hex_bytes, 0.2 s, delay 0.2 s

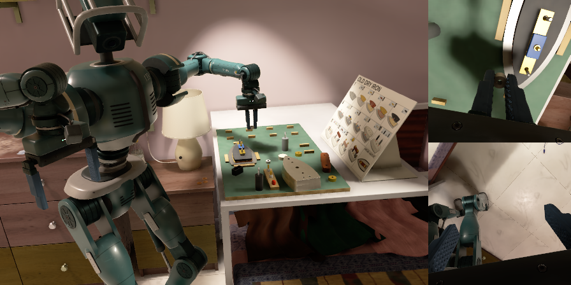R -302 328 616, 0 100 0, -56 0 -83, 110. L 118 480 1332, 1 100 0, -100 1 -5, 15. Base. Camera 603, -2 38 93, 100 6 0

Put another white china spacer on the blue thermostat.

8008008008008008000007F38828A780080B7E5E3F800800800
